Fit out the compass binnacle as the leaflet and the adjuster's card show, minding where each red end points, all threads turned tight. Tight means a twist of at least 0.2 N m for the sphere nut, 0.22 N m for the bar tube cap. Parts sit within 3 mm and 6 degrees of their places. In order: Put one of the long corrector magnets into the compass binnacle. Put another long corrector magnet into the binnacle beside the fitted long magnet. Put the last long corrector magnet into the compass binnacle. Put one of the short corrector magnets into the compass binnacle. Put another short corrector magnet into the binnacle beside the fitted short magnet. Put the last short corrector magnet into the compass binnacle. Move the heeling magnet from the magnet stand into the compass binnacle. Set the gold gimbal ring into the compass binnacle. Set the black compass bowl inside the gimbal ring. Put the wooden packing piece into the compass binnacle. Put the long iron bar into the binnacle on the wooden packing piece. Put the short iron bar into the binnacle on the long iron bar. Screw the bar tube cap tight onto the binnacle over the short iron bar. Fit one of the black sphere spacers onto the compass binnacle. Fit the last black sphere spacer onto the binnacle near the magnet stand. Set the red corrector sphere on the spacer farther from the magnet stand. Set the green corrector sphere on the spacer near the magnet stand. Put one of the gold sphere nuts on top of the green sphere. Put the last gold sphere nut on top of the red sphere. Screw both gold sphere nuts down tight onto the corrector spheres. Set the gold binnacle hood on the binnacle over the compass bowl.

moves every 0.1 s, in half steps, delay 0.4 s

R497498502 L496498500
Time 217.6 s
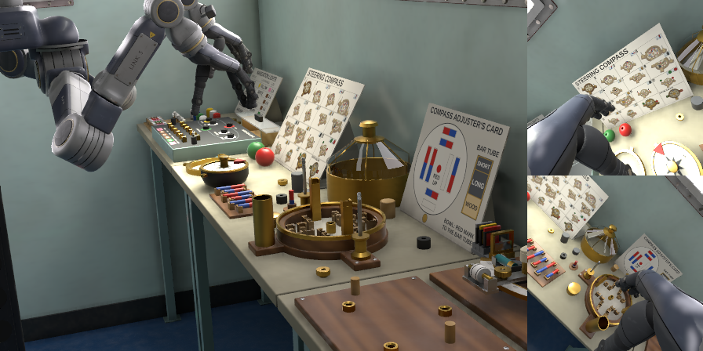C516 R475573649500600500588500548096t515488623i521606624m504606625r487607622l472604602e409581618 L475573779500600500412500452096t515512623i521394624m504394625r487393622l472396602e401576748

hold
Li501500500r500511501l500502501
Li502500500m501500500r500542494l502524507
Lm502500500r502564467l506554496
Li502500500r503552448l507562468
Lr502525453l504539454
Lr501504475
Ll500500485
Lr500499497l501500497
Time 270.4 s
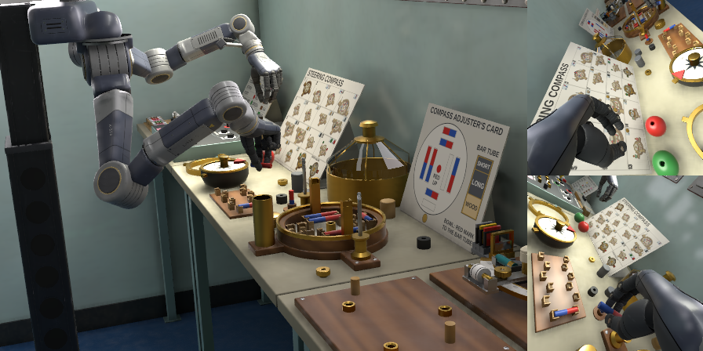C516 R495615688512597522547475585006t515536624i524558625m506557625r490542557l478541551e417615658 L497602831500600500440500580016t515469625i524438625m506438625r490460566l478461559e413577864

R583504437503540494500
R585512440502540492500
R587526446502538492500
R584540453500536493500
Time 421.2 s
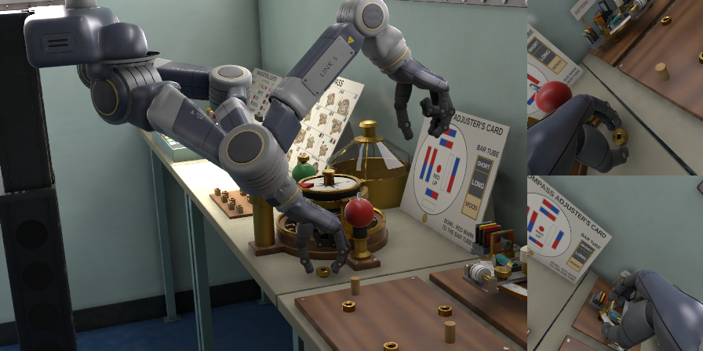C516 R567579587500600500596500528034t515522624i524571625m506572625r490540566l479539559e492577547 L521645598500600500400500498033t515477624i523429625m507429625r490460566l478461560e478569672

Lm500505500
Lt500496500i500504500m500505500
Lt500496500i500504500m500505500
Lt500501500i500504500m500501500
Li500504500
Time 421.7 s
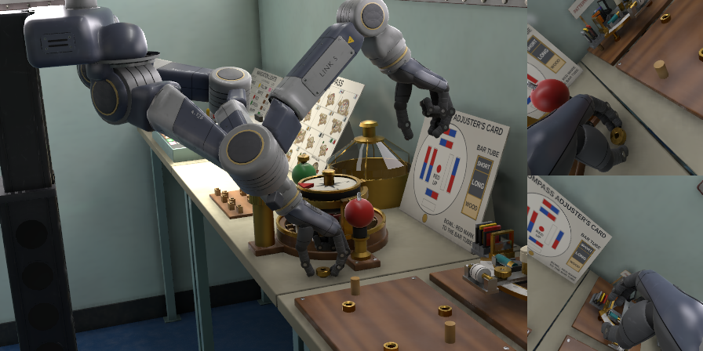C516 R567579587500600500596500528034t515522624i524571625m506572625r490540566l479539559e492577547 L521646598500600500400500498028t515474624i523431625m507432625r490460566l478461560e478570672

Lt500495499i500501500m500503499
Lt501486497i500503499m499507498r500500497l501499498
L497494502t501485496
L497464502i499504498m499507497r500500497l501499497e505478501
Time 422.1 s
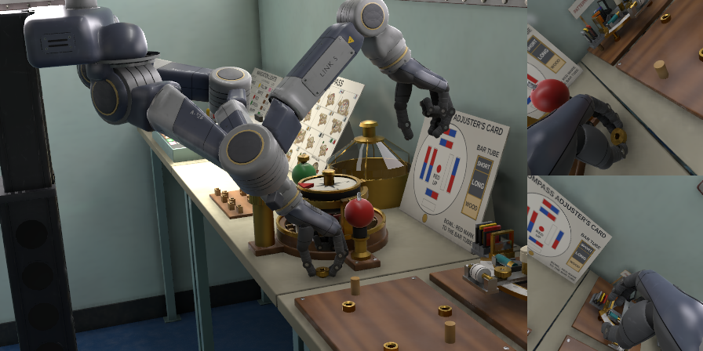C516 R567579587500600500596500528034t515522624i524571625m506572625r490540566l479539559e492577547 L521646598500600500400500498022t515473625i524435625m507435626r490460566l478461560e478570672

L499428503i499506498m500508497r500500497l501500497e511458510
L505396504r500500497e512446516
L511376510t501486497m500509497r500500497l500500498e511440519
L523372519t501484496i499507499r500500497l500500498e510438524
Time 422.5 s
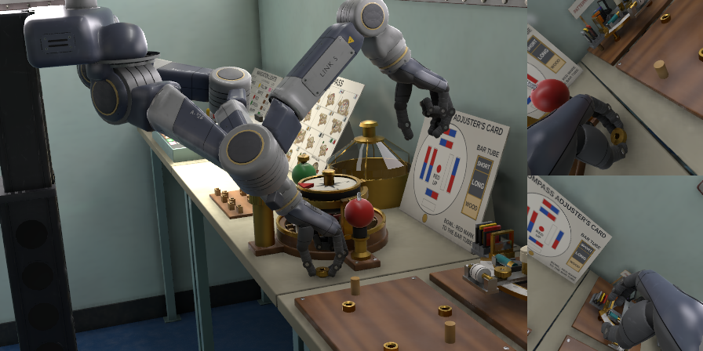C516 R567579587500600500596500528034t515522624i524571625m506572625r490540566l479539559e492577547 L521646598500600500400500498020t515471624i524436625m506436626r490459564l479461558e478570672

L538384529t501483495i499508498m500510496l500500498e506444526
L559412542r500499497l500499498e505460527
L573442549l500499498
L560480543m499510496
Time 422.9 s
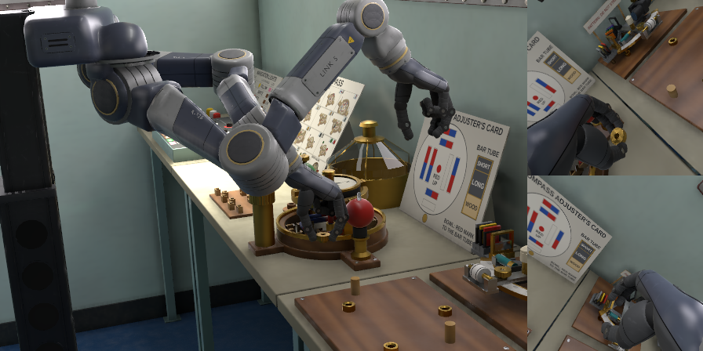C516 R567579587500600500596500528034t515522624i524571625m506572625r490540566l479539559e492577547 L522625599500600500400500498020t515471624i524436625m506436626r490460561l479460555e481558675

L538508529
L515512514r499499499l500499499
hold
hold
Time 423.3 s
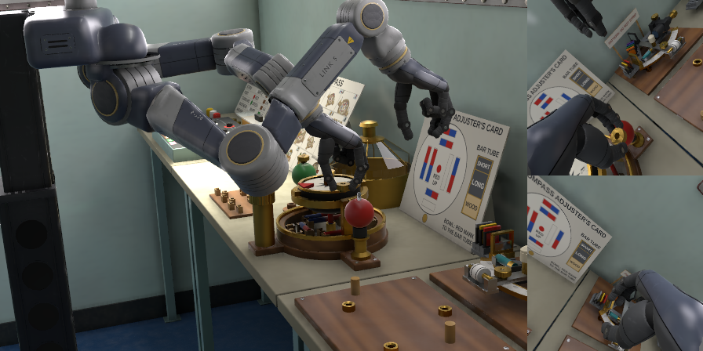C516 R567579587500600500596500528034t515522624i524571625m506572625r490540566l479539559e492578547 L535605607500600500400500497019t516471624i524436625m507436626r490459558l479460553e482549682

Lr500499499
hold
hold
L499504503502500499500
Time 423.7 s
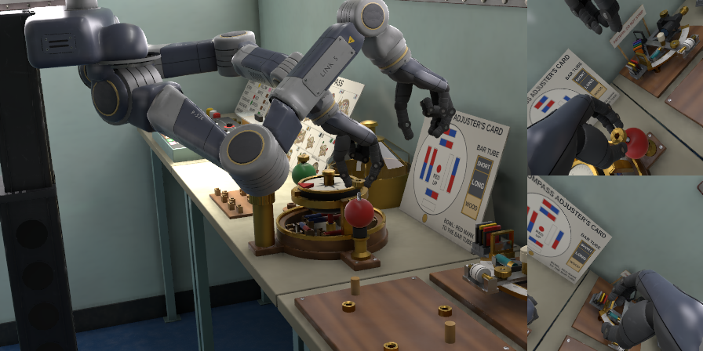C516 R567579587500600500596500528034t515522624i524571625m506572625r490540566l479539559e492578547 L540607611500600500400500498019t516471624i524436625m506436626r490458557l478459551e482551684

L499508503504500500500
L498512501
L498514501
L496516500
L496516500
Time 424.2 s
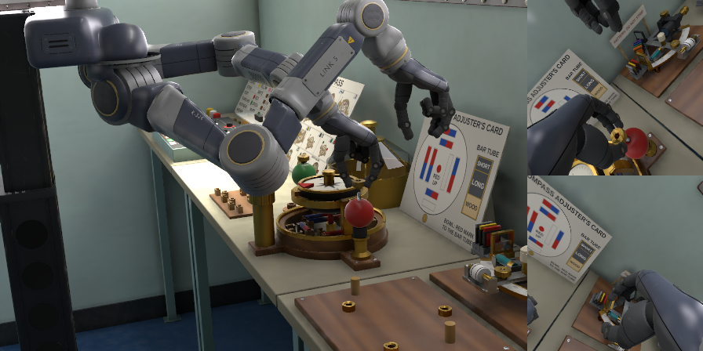C516 R567579587500600500596500528034t515522624i524571625m506572625r490540566l479539559e492578547 L541607611500600500400500498019t516471624i524436625m506436626r490457556l478458551e482551684

hold
hold
L497500502
hold
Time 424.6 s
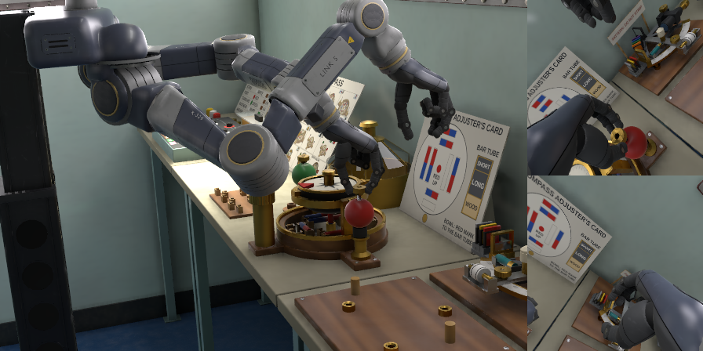C516 R567579587500600500596500528034t515522624i524571625m506572625r490540566l479539559e492578547 L541611611500600502400500497019t516471624i524436625m506436626r490457556l478458551e482553683

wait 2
R491502508501482502500t500502500m500499500 L497498502t500491498i499504499m500505498
R485506514499460503500t500506499i500498500m500497499r500500498l500500499 Lt500501500i500501500m500501500
R478510518498444504500t500502500i500499500m500499500r500501500l500499500 Lt500502500i500499500m500499500
R474512522498434504500t500505499i500497500m500497499r500500499l500500499 L498492504t500503500i500497500m500497500
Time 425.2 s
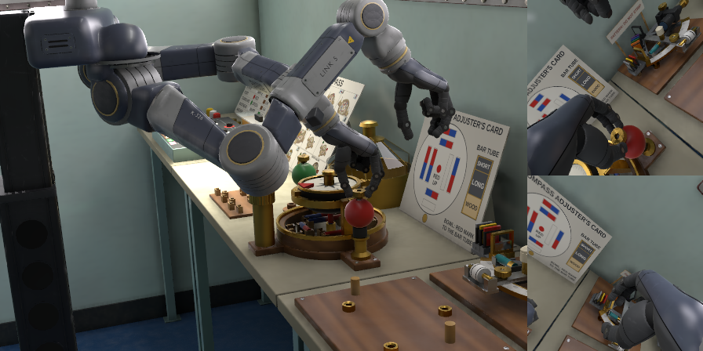C516 R567579587500600500596500528034t515522624i524571625m506572625r490540566l479539559e492578547 L541612611500600502400500498019t516471624i524437625m506436626r490457556l478458551e482553683

R473512525496428505500t500498501i500500501m500500501r500500501l500500501 L494468510500496500500t500503500i500496500m500496500e499478503
R474512527495426503500 L490442522498488501500t500504500i500495500m500494500r500501502l500501501
R473512525495426503500i500501500 L483438550498472504500m500496500r500503503l500501504
R471512526495426503500e517482518 L476446577499458505500r500502506l500501503
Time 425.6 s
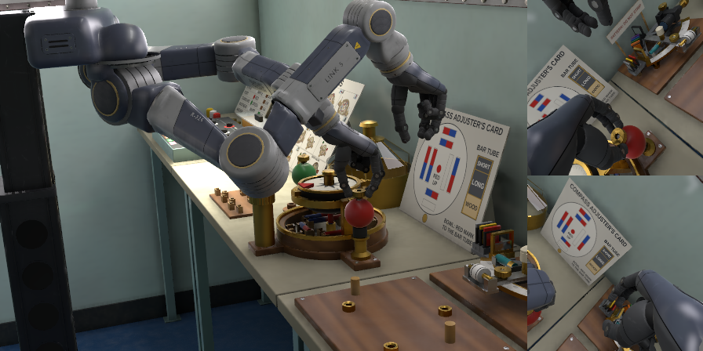C516 R564581590498600499585502552029t515526624i524570625m506570625r490540565l479539559e492578548 L541612611500600502400500498022t516473625i524436625m506435626r490457556l478458551e482553683

R471512526496426500500e517474513 L473462592498450508500r500501504l501501505
R473512525496428500500e514460504 L471476596498446508500l500500503
R472514523494428501500e511444496 L469486597497446506500r500500502l500500503
R471514522493426500500e512434497 L469490597495446508500r500500502l500500502
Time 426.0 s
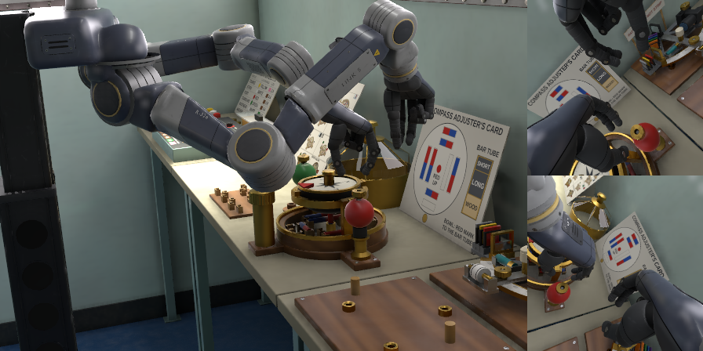C516 R558584595497600493538507592030t515524625i524570626m506570626r490540566l478539560e495577551 L538601619498600501402498482032t515477625i524430625m506429626r490460558l478459553e483547686

R472516523495426499500e512438505 L469496600495444508500r500500502
R472516523496428498500e515448514 L469500600495444508500r500500502
R472518523496428498500e516450519 L469502600494446506500r500500502l501500501e486490562
R470520525495428496500e512444521 L468504598493446504500r500500502e478468562
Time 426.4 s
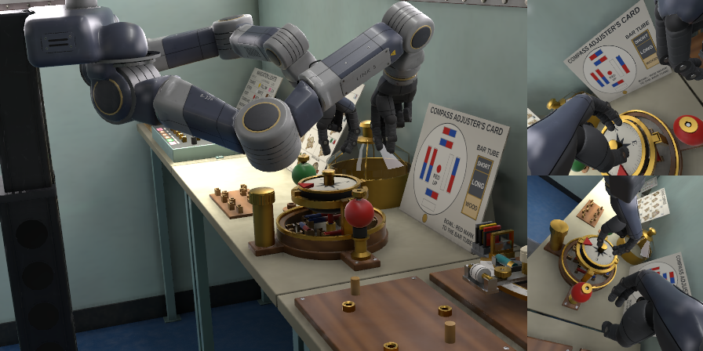C516 R553588600502599488483512598031t515524625i524570625m506570626r490540566l478539560e498569552 L532596639494600496417492445033t515477625i524430625m506429626r490460562l478460557e482543698

R471524522497428495500e513456522 L468508598493446504500l501501501e474468562
R471528522497430495500e513468525 L466512597493446504500e471474561
R474536520498436497500e512474523 L469522593495448503500e471484557
R478540518498444497500e511484522 L472530582495454503500e473500553
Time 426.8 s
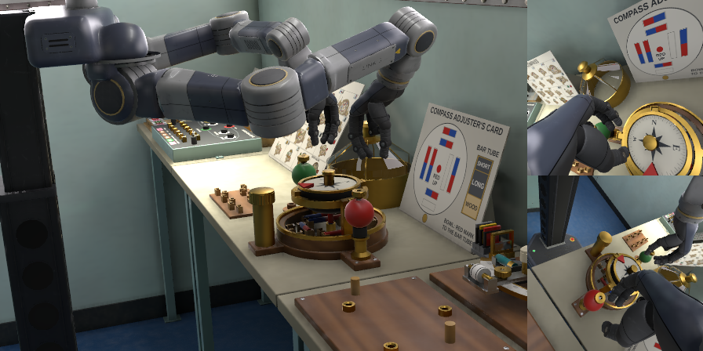C516 R548591605509599488439515578031t515524625i524570625m506570626r490540566l478539560e501556553 L527596658492599489442487420033t515477625i524430625m506429626r490460565l478460559e480542712

R484542512499462498500e505504513 L480538556497468502500
R490538506502480499500e508516509 L490540529498484501500
R496524500502492499500 L495526512500494500500
hold
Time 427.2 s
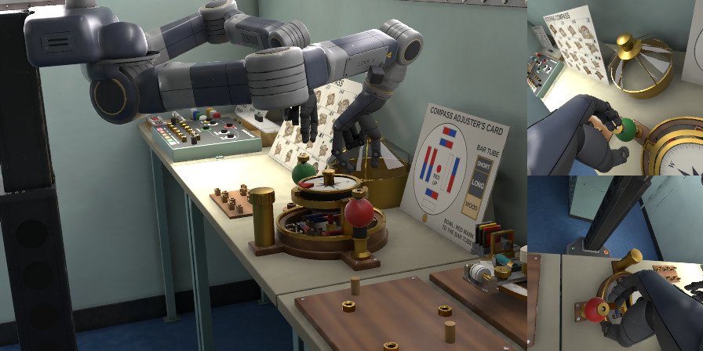C516 R542599610519598493407520531031t515524625i524570625m506570626r490540566l478539560e503547558 L520600681497598481484481403033t515477625i524430625m506429626r490460566l479461560e473536726

hold
hold
hold
hold
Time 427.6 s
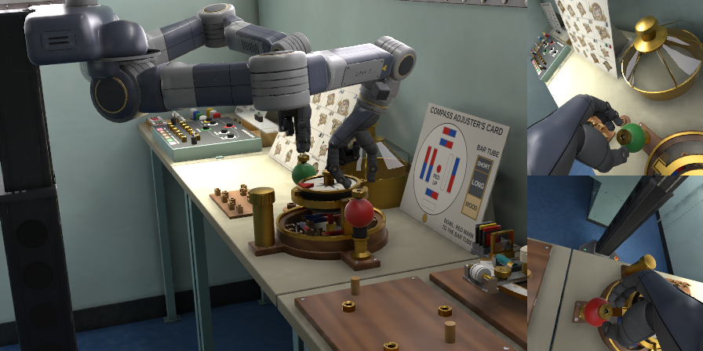C516 R541606612520598497404521517031t515524625i524570625m506570626r490540566l478539560e504549559 L518607687499598479495479402033t515477625i524430625m506429626r490460566l479461560e471538732

R498498501
R498496501
hold
R497498502
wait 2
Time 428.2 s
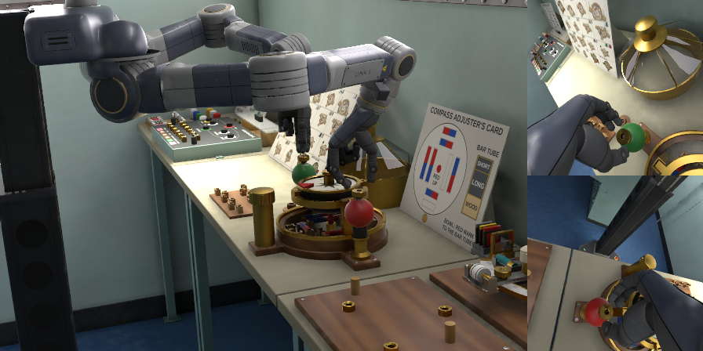C516 R541606611521598497404521518031t515524625i524570625m506570626r490540566l478539560e504549559 L518607687499598479495479402033t515477625i524430625m506429626r490460566l479461560e471538732

R497504499 L498504501t500499500m500501500
R496512498 L497512499
R497524499 L497522499499500498500
R497530499 L498526501
R498520501 L498516501
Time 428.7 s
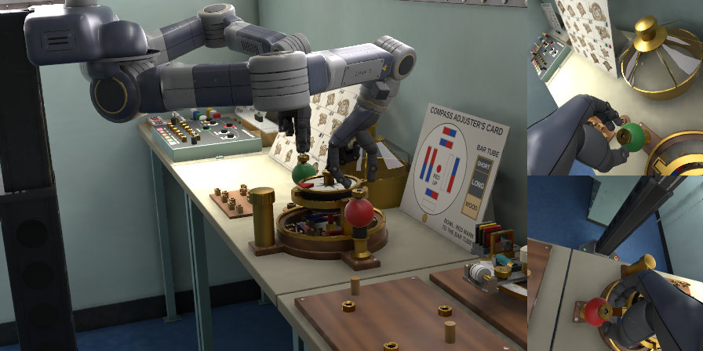C516 R541606612521598497404521518031t515524625i524570625m506570626r490540566l478539560e504549559 L518607687499598479495479402033t515477625i524430625m506429626r490460566l479461560e471538732

L498506501
hold
R496498500
Rt500505500i500496500m500495500 Lt499495500i499504500m500505500
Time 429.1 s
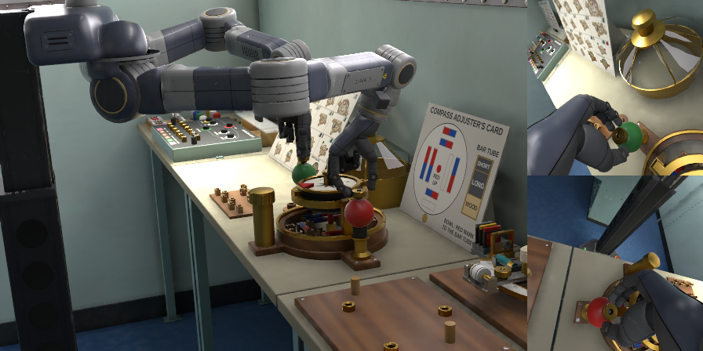C516 R541611611521598497404521518031t515524625i524570625m506570626r490540566l478539560e504552559 L518611687500598479495479402031t516476625i524430625m506430626r490460566l479461560e472541732

Rt500506500i500495500m500494500 Li499505500m500506500
R498498501498502501500t500506500i500495500m500494500 L498498501500502500500t500495500i500505500m500506500
R498498501498504501500t500501499i500495500m500499499 L498498501500504500500t500495500i500505500m500501499
R498498501499508498500t500502499i500499500m500497499 L497498499500508500500t500500499i500505500
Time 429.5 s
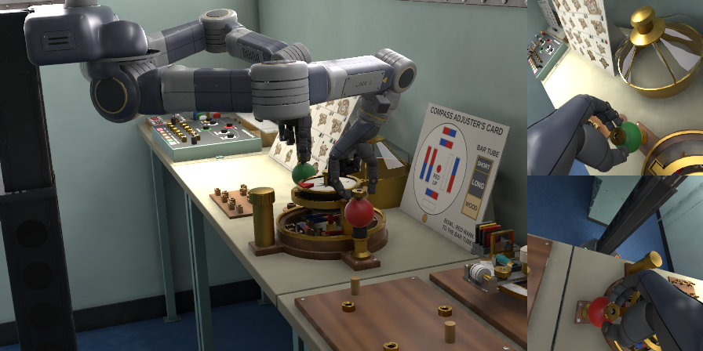C516 R541612611521598497404521518031t515524625i524570625m506570626r490540566l478539560e504552559 L518612687500598479495479402031t516476625i524430625m506430626r490460566l479461560e472542732

R498498501501520497500t500509498i499497499m500495498r500500499l501500499e496496493 L497498499500520500500t500496499i500502500m500504499
R498498501500538500500t501515496i499494498m500492497r500500497l501500497 L497498499500538500500t501490497i499504498m500508498r500499498l500500498
R498498501500568500500 L499498498500566500500t501486497i499505498m500509498r500500497l500500497e480488526
R499498503502594499500t502512496r500500497e475504457 L502500499499594498500t500486496i499506498m500508497l501500497
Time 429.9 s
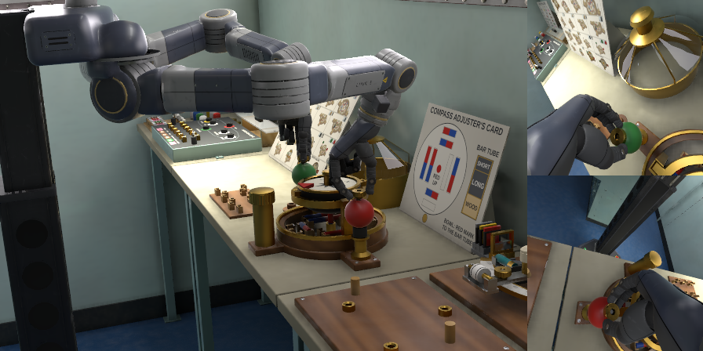C516 R541612611520598496404520519023t515527625i524566626m506566626r490540566l478539560e504552559 L518612687499598479494479402023t515472625i524434626m506434626r490460566l479461560e472542732

R499498503502604499500t502513496m499492497r500500497l501500497 L501498497499606498500r500500497l501499497
R499498503500606500500t502512497e464498451 L499498498500606500500r500500497e460500549
R499498503500608500500t502514496i498494498r500500497 L499500498500606500500i499506498m500508497l500500498
R501498502499606498500t502512497m500493498r500500497l500500498e463476457 L498500497499606498500r500500497l500500498e458514546
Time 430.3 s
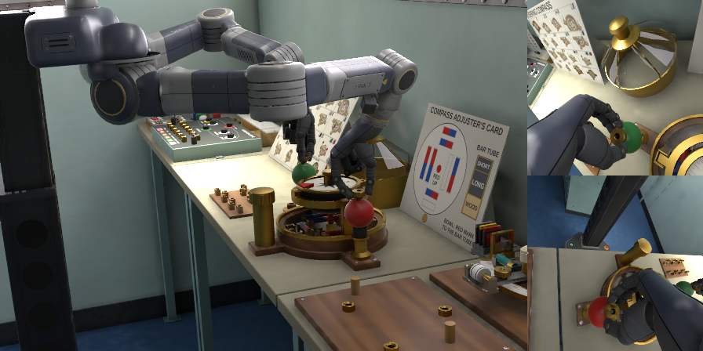C516 R541612611519598491411521540021t514529624i524565625m507565626r490540564l479539558e502552555 L518612687494598480472479406022t516472624i524435626m506435626r490460565l479461559e469540735

R500498500499602498500l500500498 L498498497499604498500
R500498500500600500500r500501497l500500498e471456478 L496498498500600500500t500485496r500499497l500499498e473526530
R500498500502596499500t502514496m500492497l500501498 L496498498500596500500m500509497l500499498
R499498498502592499500t502513497e488470495 L496498498499592498500i499507498
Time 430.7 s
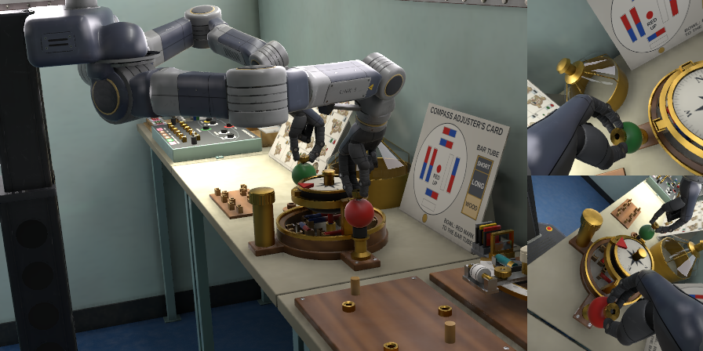C516 R541612611505598479476521595021t515529624i524565625m506565625r490540561l479539555e494552544 L518612687481598492409479463021t516471624i524436625m506435626r490460561l479460555e461540746

R499498498500590500500m500493498r499501499e497494499 L496498498499590498500r499499499
R499498498500590500500l500501499e506512503 L496498498502590499500l500499499
R499498498500592500500t502515496i499493498m500492497r499502499e516540507 L495498499502592499500t499487496i499505499m500507497r500499499
R498498497500598500500t501513496i499494498m499492497e523546515 L496500500500598500500t499488497i499504499r500499499
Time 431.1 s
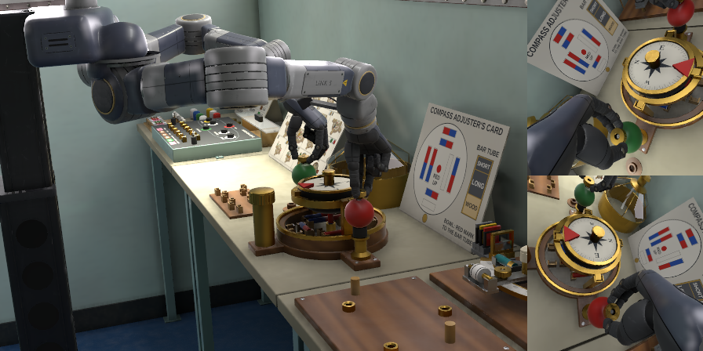C516 R541612611491598480540522589021t515529624i523565625m506565626r491540558l479540553e487542538 L518612687480598506406479528021t516471624i524436625m506435626r490459558l479460553e454546753

R498498497500606500500t502515496i499493498l500501500 L496500500500604500500e538532466
R496498498500608500500t501513496i499494498e541500541 L494498501501608497500t499487497i499505499r500499499
R496500498500608500500t501511497i499494499m500493498 L494500501501610497500t499485495i499506498
R496500498500608500500e545492557 L496498500502608499500t499483495i499507498m499509497e548500448
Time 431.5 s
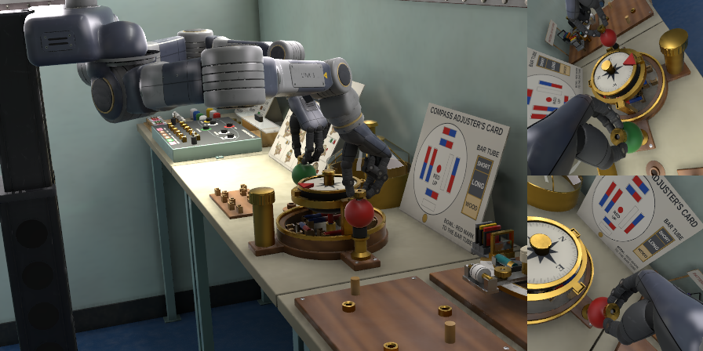C516 R541612611481598492591521536021t515529624i524565625m507565626r490541556l478541551e487545538 L518612687490598518453480586020t516471624i524436625m506436626r490458557l478458551e455554753

R496498498500608500500t501512497i499493499e542486559 L497498502502608499500
R495498499500608500500t501514496i499493498m500492497e537502555 L497498502502608499500
R495500499500600500500t501512497i499494498m500493497e531502552 L497498502503602498500m500509497
R496500500500562500500t501513497 L498498501503564498500
